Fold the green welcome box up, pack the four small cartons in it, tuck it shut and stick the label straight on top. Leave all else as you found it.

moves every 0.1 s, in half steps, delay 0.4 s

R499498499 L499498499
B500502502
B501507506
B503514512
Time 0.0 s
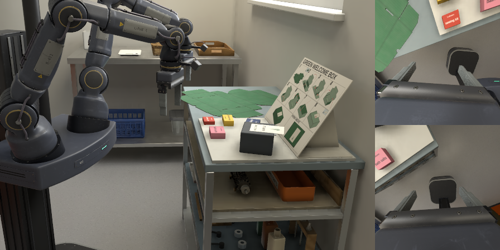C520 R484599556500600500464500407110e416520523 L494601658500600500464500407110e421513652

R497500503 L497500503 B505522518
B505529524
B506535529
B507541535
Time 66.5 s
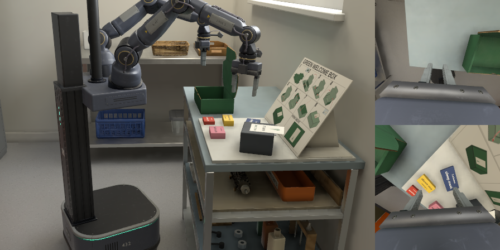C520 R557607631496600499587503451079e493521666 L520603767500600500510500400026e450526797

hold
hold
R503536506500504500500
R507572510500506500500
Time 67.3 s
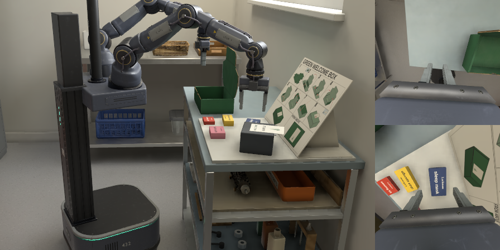C520 R563621624500600500596500472079e500534660 L520603767500600500510500400026e450526797

R496498502
R497498503500502500500
hold
hold
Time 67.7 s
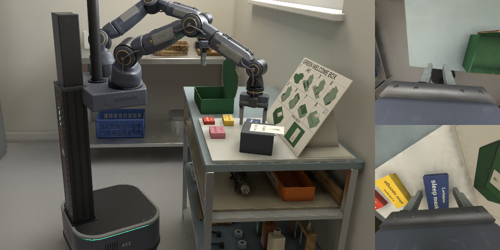C520 R564636625500600500595500470079e504541660 L520603767500600500510500400026e450526797

R497496500500500500474
hold
R497498500
hold
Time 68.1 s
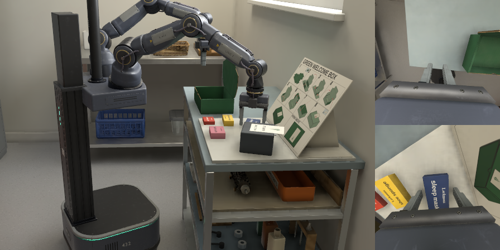C520 R564636625500600500595500469079e504541660 L520603767500600500510500400026e450526797

hold
hold
R497490500
R497458500
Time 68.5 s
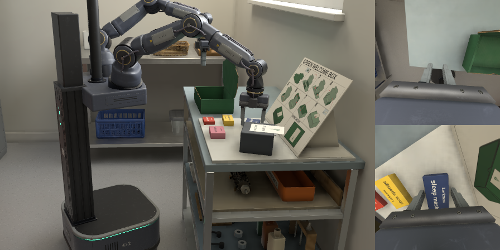C520 R564636625499600500595501469060e504542660 L520603767500600500510500400026e450526797

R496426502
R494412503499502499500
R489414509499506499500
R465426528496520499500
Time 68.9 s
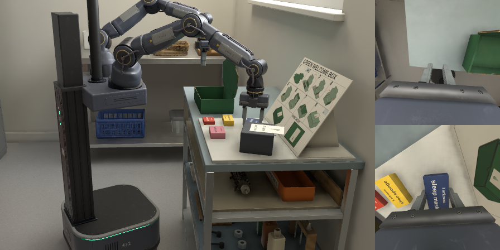C520 R564635625499600500595501469054e504541660 L520603767500600500510500400026e450526797

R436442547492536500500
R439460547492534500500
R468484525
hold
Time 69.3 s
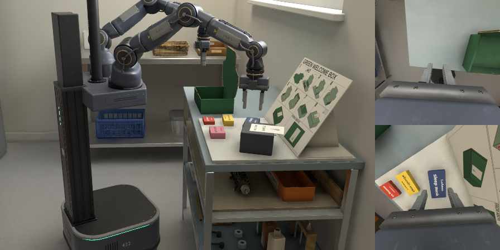C520 R563617626500600499594499465053e499531662 L520603767500600500510500400026e450526797

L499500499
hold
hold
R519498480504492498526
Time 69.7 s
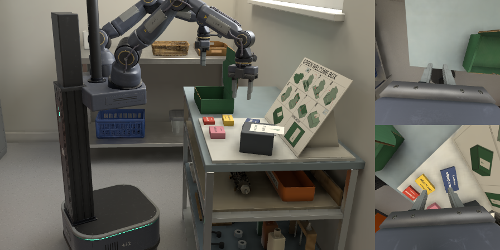C520 R553610634500600494586497449053e490517669 L520603767500600500510500400026e450526797

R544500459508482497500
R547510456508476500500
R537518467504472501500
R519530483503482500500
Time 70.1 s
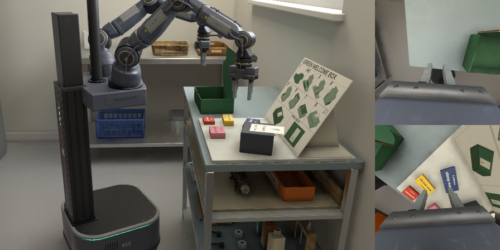C520 R554610633500600495587498450053e491517669 L520603767500600500510500400026e450526797

R504538496
R497524500
R497506500499500499500
hold
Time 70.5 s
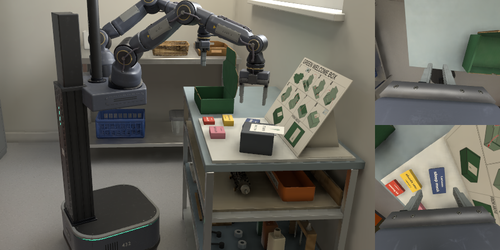C520 R564614625500600500594500466079e498529662 L520603767500600500510500400026e450526797

hold
hold
hold
R496534504
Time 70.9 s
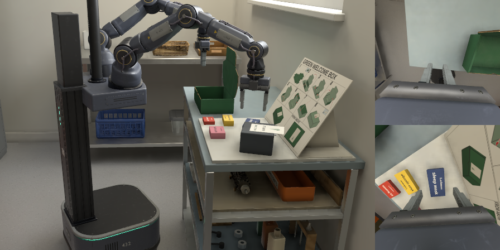C520 R564618624500600500594500467079e499533661 L520603767500600500510500400026e450526797

R494572506500498500500
R493584504
R494570503
R494542503
hold
R499496501
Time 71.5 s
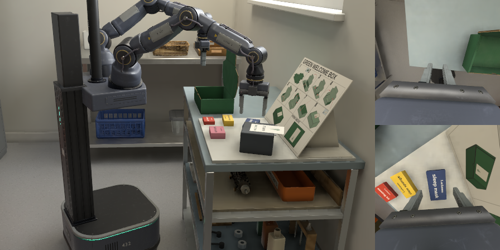C520 R564627625500600500594500467079e501536660 L520603767500600500510500400026e450526797

hold
R499498501500500500474
R497498500
hold
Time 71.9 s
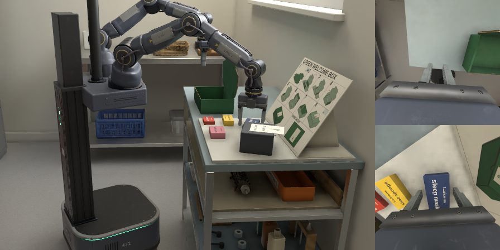C520 R563637625500600500595500467079e503540660 L520603767500600500510500400026e450526797

hold
hold
hold
R497490500
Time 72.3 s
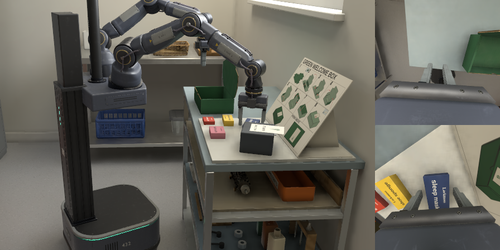C520 R563637625500600500595500467079e503540660 L520603767500600500510500400026e450526797

R499458501
R497424503
R494410503500502500500
R487418505499506501500
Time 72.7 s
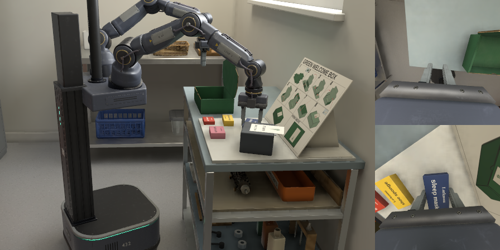C520 R563636625500600500595500467054e503540660 L520603767500600500510500400026e450526797

R467428521494522500500
R440440543492538500500e456416549
R422448561492544500500
R413456577492546500500
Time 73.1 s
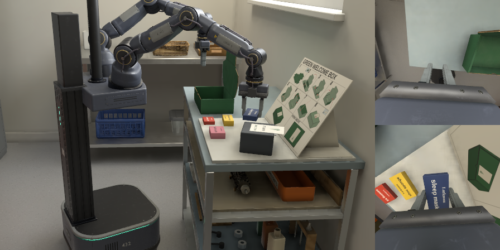C520 R563624626500600500594500467054e500533661 L520603767500600500510500400026e450526797

R415470587493544502500
R420478598496544502500
R431490608500544500500
R444500615501546499500
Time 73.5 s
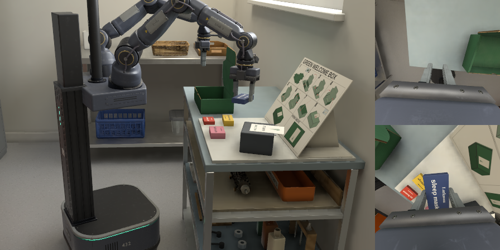C520 R552610634500600495584498445054e490516670 L520603767500600500510500400026e450526797

R458510623504548498500
R475520622506548497500
R490530618507550496500
R503538605508550494500e524510553
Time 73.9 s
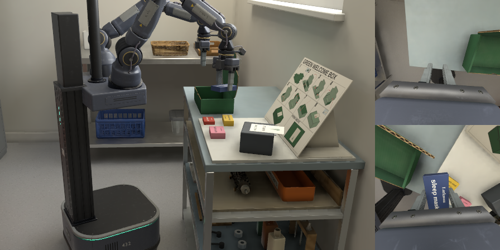C520 R535605654498600492561495421054e475502677 L520603767500600500510500400026e450526797

R505542568507536496500
R502540535503522497500 L497498500
R499524513501510499500
R497508503
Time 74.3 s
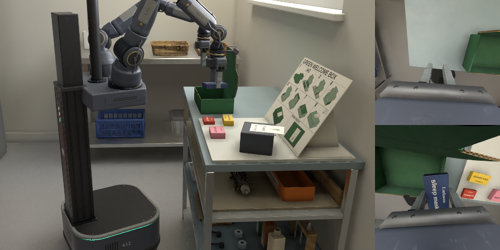C520 R530610681498600497528497404054e472500685 L520603767500600500510500400026e450526797

hold
hold
R499528501
R499560501
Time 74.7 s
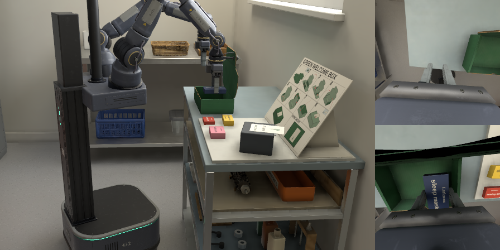C520 R531618691500600499509499400054e477502692 L520603767500600500510500400026e450526797

R497570500
R497564500
R497554500
R497540500
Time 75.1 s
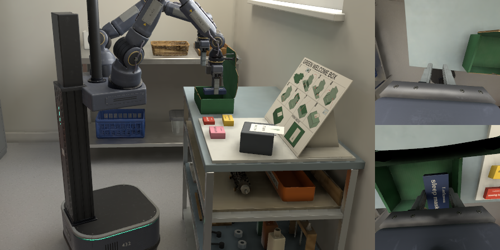C520 R531621691500600500509500400054e478504692 L520603767500600500510500400026e450526797

R497522500
hold
hold
hold
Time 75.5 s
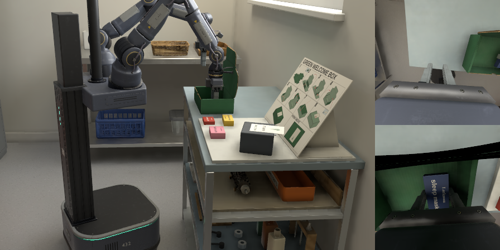C520 R531636691500600500509500400054e488511695 L520603767500600500510500400026e450526797

hold
R499498501500500500513
hold
hold
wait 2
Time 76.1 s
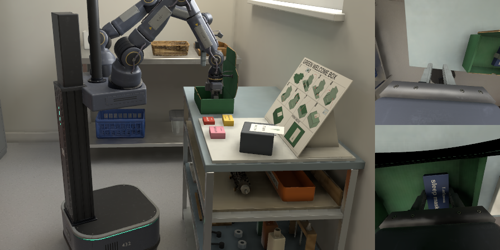C520 R531639691500600500509500400054e490513695 L520603767500600500510500400026e450526797

hold
R497474500
R497434500
R497406497501492499500
R497400489504480498500
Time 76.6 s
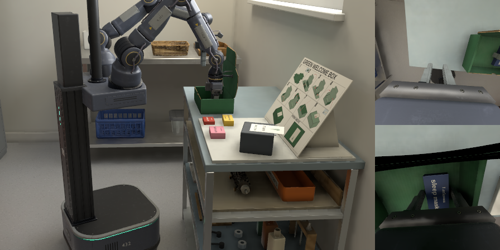C520 R531639691500600500509500400067e490513695 L520603767500600500510500400026e450526797

R502406466507464498500
R508416436508446500500
R512426412507434498500
R512442404504432498500
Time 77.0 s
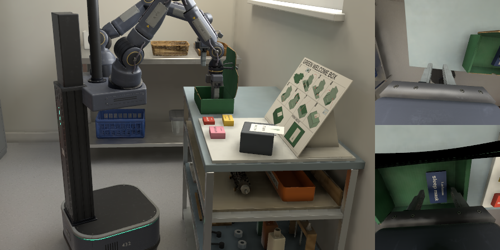C520 R531627690500600500511500401067e482506692 L520603767500600500510500400026e450526797

R514458401500432500500
R516474396497432500500
R517492395496430499500
R517508398494430497500
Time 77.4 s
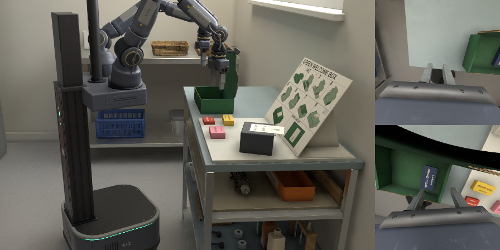C520 R533608678500600506547505412067e471500679 L520603767500600500510500400026e450526797

R517528406494430494500e541530481
R516548416494430494500
R510560440496444496500
R504560473497468497500
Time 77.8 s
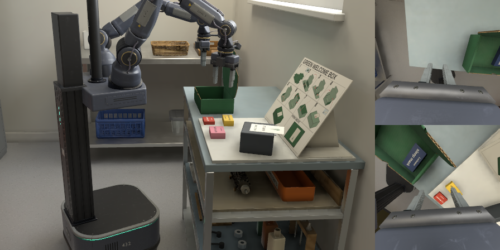C520 R537602655498600505584505447067e474503672 L520603767500600500510500400026e450526797

R500546492497484497500
hold
hold
hold
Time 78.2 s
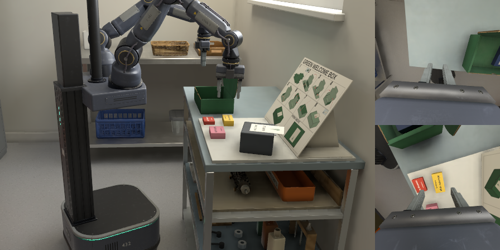C520 R541612637499600501600501492067e482510667 L520603767500600500510500400026e450526797

R497498500
R497518500500500500497
R496554502500498500500
R497578503500496500500
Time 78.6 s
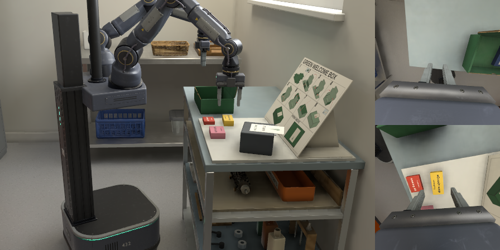C520 R541618636500600500600500499067e485513665 L520603767500600500510500400026e450526797

R497580503501496499500
R496558502
R494524500
hold
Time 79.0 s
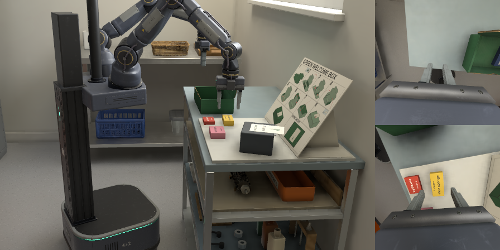C520 R541624636500600500600500500066e487515665 L520603767500600500510500400026e450526797

hold
hold
hold
R499498501500500500473
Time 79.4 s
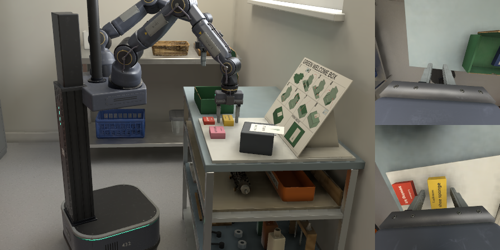C520 R540637636500600500600500502064e492522663 L520603767500600500510500400026e450526797

hold
hold
hold
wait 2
R497490500
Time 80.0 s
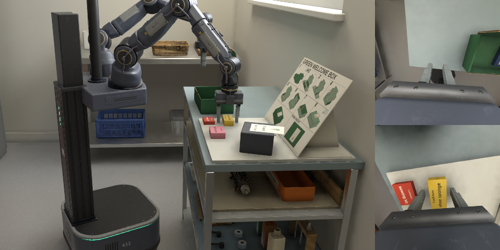C520 R541637636500600500600500502064e492522663 L520603767500600500510500400026e450526797

R497456500
R497420500
R497410503500498500500
R492418512500496500500
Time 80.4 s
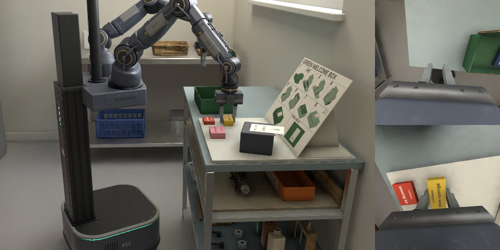C520 R541636636500600500600500502039e492522663 L520603767500600500510500400026e450526797

R480432542499492499500
R468442577499490499500
R463454606499492499500
R463466620500496497500
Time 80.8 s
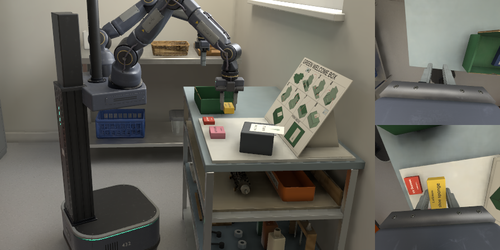C520 R540621637500600500600500502039e486515664 L520603767500600500510500400026e450526797

R469482631
R478496631501502499500
R488516629501500501500
R496532615502500504500e535510544
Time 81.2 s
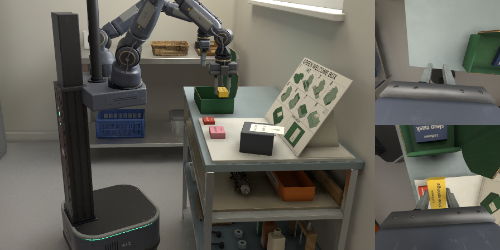C520 R534609655502600499600498509039e474504669 L520603767500600500510500400026e450526797

R499544582502500504500
R501544540
R499528513501498501500
R497508503
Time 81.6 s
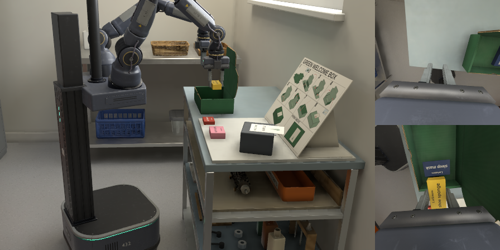C520 R530611683502600500600498509039e469500674 L520603767500600500510500400026e450526797

hold
hold
R497534500
R497566500
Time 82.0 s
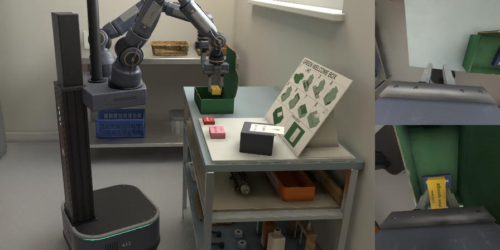C520 R531618691500600500600500509039e477503681 L520603767500600500510500400026e450526797

R497570500
R497552500
R497528500
R497506500
hold
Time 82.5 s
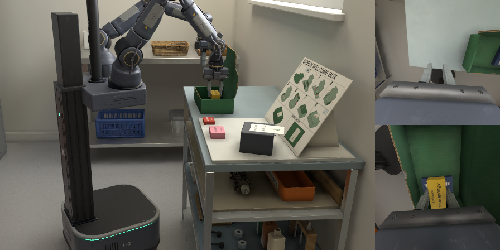C520 R531626691500600500600500509039e482506682 L520603767500600500510500400026e450526797

hold
R497498500500500500513
hold
hold
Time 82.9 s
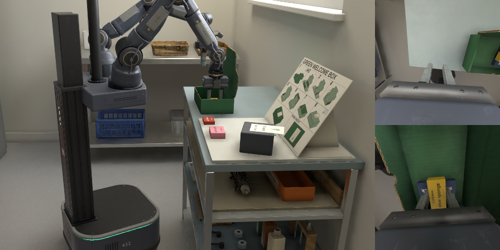C520 R531634691500600500600500509039e487510683 L520603767500600500510500400026e450526797

hold
R499492501
R499462501
R496430499
R493426487497502500500
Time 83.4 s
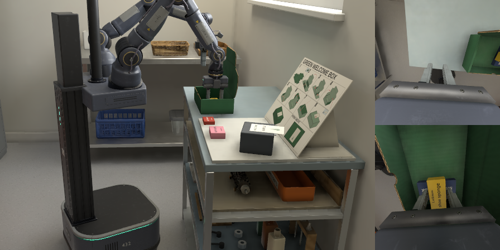C520 R531634691500600500600500509052e487510683 L520603767500600500510500400026e450526797

R491436469
R484444433494502500500
R478450399
R474458385
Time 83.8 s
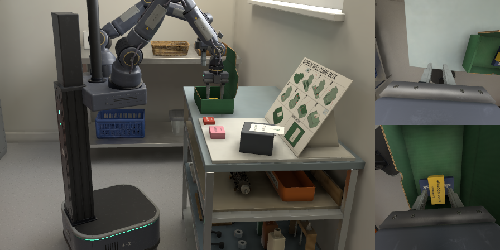C520 R531626691500600500600500509052e482506682 L520603767500600500510500400026e450526797

R474468379500502500500
R477480376503502500500
R477492376
R479510394503500500500
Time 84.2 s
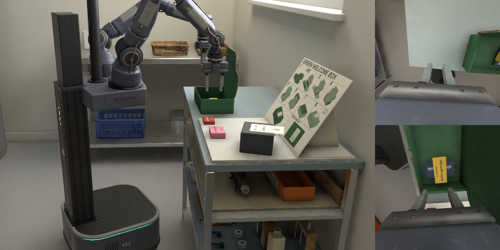C520 R528613677500600497600500508052e471501675 L520603767500600500510500400026e450526797

R481526413
R489540451500502500500
R495544482
R497530500
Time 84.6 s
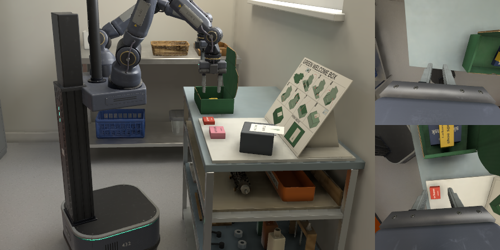C520 R523609649500600499600500507052e465500668 L520603767500600500510500400026e450526797

hold
hold
hold
R497534503500500500517e528516502
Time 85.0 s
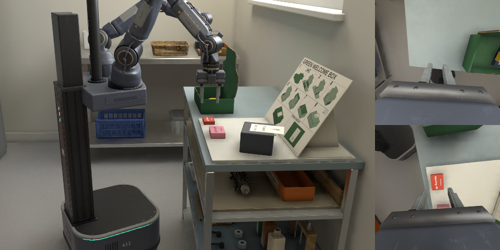C520 R521617637500600500600500506052e471504665 L520603767500600500510500400026e450526797

R497572503500498500500
R497582503
R496568502
R494540503
